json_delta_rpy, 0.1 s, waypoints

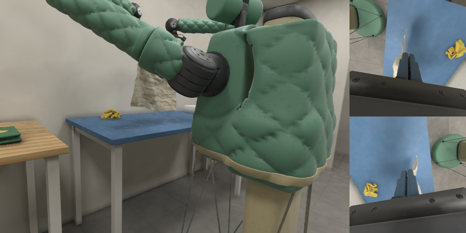R 618 -188 1223, 0 -14 -99, -100 0 0, 2. L 616 121 1222, 0 -2 -100, 100 0 0, 2. Base. Camera -346 720 1040, 71 -69 -14, -69 -72 4

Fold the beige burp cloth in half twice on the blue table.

{"right": {"position": {"x": 0.4, "y": -1.0, "z": -0.3}, "rotation": {"roll": 0.1, "pitch": 0.1, "yaw": 0.0}}, "left": {"position": {"x": 0.3, "y": 1.0, "z": 0.5}, "rotation": {"roll": 0.4, "pitch": 0.0, "yaw": -0.5}}, "base": {"forward": 0.0, "left": -39.7, "turn_left": -0.1}}
